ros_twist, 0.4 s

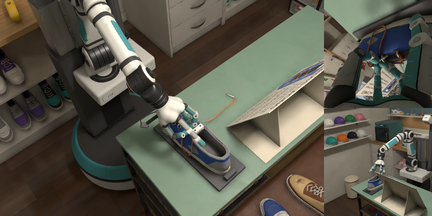R 633 -12 118, 55 26 -80, -20 96 18, 3, tips 0 -8 133, 99 -32 140, 6 8 134, -7 7 134, -99 -32 140. Base. Camera 1087 -420 1114, -48 33 -81, 66 75 -8

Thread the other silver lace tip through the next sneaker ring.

twist: {linear: {x: 0.001, y: 0.003, z: -0.006}, angular: {x: 0.04, y: 0.13, z: 0.00}}
gripper: {position: 0.000}
thumb: {thumb_x: 0.000, thumb_y: 0.000, thumb_z: 0.000}
index: {index_x: 0.000, index_y: 0.000, index_z: 0.000}
middle: {middle_x: 0.000, middle_y: 0.000, middle_z: 0.000}
ring: {ring_x: 0.000, ring_y: 0.000, ring_z: 0.000}
little: {little_x: 0.000, little_y: 0.000, little_z: 0.000}
cmd_vel: {linear: {x: 0.000, y: 0.000}, angular: {z: 0.000}}
